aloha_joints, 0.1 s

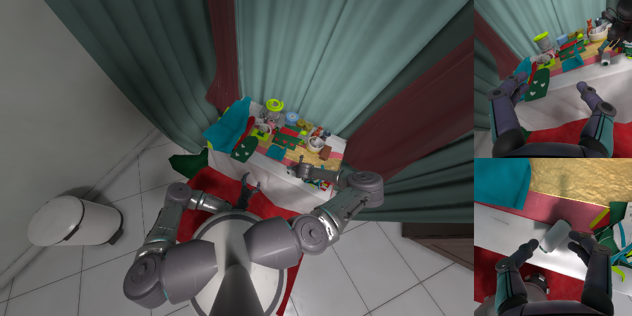R joints 93 79 40 103 35 35 -4, 305 -396 56, 44 -20 -88, -40 -92 1, 34, tips 0 -23 95, 8 23 96, -8 22 96. L joints 64 -3 62 109 -26 81 -16, 263 -146 166, 76 -62 -19, -62 -62 -47, 57, tips 0 34 96, 8 -34 96, -8 -34 97. Torso joints 19. Camera 43 -16 822, 46 -12 -88, -25 -97 0
[1.112, -0.050, 1.074, 1.899, -0.446, 1.422, -0.277, 0.68, 0.000, 0.034, 0.096, 0.008, -0.034, 0.096, -0.008, -0.034, 0.097, 1.629, 1.374, 0.705, 1.804, 0.604, 0.607, -0.065, 0.41, 0.000, -0.023, 0.095, 0.008, 0.023, 0.096, -0.008, 0.022, 0.096, 0.019]

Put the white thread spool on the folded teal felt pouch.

[1.112, -0.050, 1.074, 1.899, -0.446, 1.422, -0.277, 0.68, 0.000, 0.034, 0.096, 0.008, -0.034, 0.096, -0.008, -0.033, 0.097, 1.598, 1.330, 0.735, 1.816, 0.597, 0.716, 0.120, 0.56, 0.000, -0.030, 0.097, 0.008, 0.030, 0.097, -0.008, 0.029, 0.097, 0.019]
